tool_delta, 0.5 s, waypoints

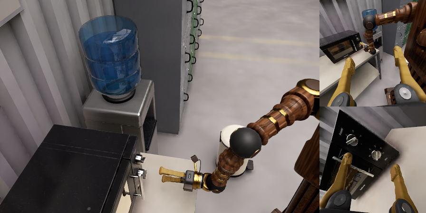R -16 951 616, -98 0 20, 6 95 30, 100. L 446 686 277, -60 17 78, 78 -12 62, 100. Camera 1945, -2 68 73, 100 3 0

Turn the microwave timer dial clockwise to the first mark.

R506477464501501500500 L500499499500500500500
